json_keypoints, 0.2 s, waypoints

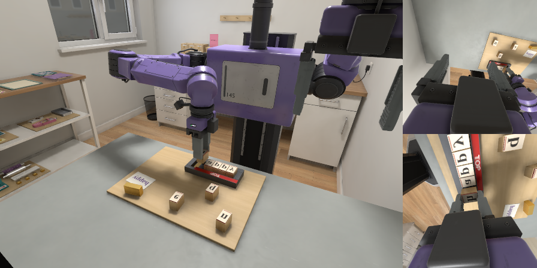R 376 -52 75, 0 0 -100, 100 0 0, 35. L 554 252 328, 0 0 -100, 0 -100 0, 94. Camera 889 216 436, -79 -41 -46, -47 88 1
{"right": {"points": [375.9, -52.2, 195.3, 348.5, -51.9, 75.3, 403.4, -52.2, 75.4]}, "left": {"points": [553.7, 252.3, 447.7, 553.7, 195.3, 327.7, 553.7, 309.3, 327.7]}}

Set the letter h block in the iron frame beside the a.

{"right": {"points": [375.8, -53.2, 177.2, 353.4, -53.1, 57.2, 398.5, -52.9, 57.2]}, "left": {"points": [553.9, 252.3, 447.6, 553.9, 195.3, 327.6, 553.8, 309.3, 327.6]}}
